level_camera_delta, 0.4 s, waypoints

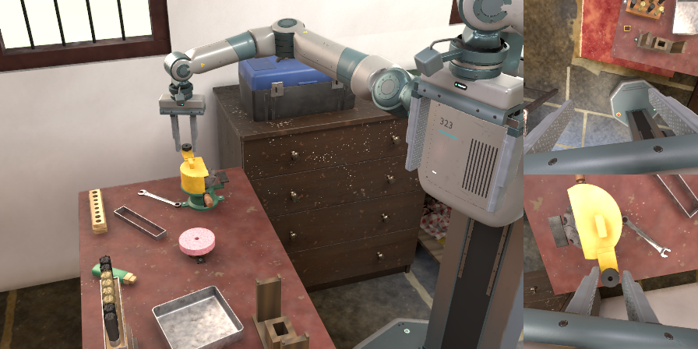R -240 820 1497, 0 100 0, -100 0 6, 39. L 269 427 672, 0 100 0, -61 0 79, 128. Base. Camera 972, -1 52 85, 100 1 0

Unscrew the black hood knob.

R500499500500588500461 L500499500500500500500 B501500500
